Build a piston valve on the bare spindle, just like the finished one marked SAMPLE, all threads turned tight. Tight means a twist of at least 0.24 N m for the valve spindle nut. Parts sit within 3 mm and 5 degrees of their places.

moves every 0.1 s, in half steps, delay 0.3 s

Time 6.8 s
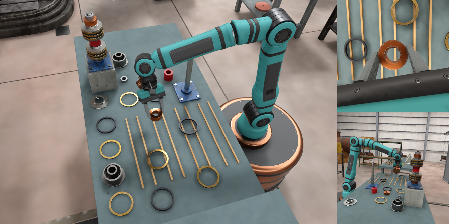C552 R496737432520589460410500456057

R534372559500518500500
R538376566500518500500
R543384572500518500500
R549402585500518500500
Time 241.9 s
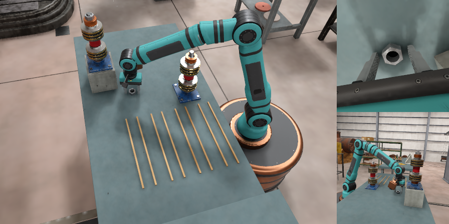C552 R461776497500600500400500500054

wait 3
R504482498
R504458500
R512424501500496500500
R521392501500488500500
R531372500498478501500
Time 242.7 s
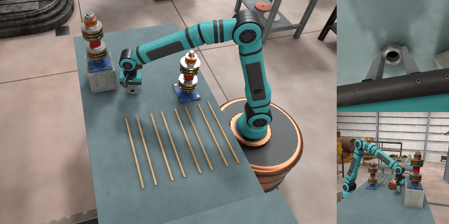C552 R461776497500600500400500500036

R538362501498468501500
R543360501500460500500
R544364503500454500500
R546368502500450500500
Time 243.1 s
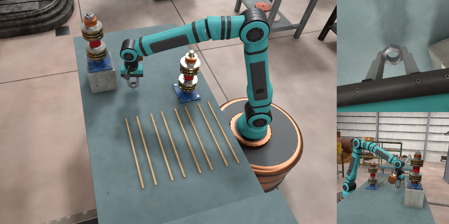C552 R464760497500600500400500492036

R548368503500450500500
R550370502500448500500
R553368503500450500500
R555372502500448500500
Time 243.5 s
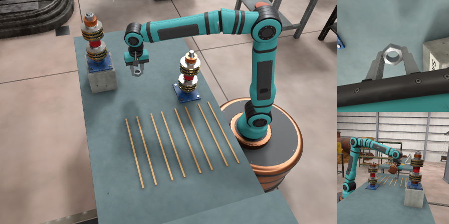C552 R471739497500600500405500468036

R557372503500450500500
R564378504500450500500
R573384504500450500500
R589402505500448500500
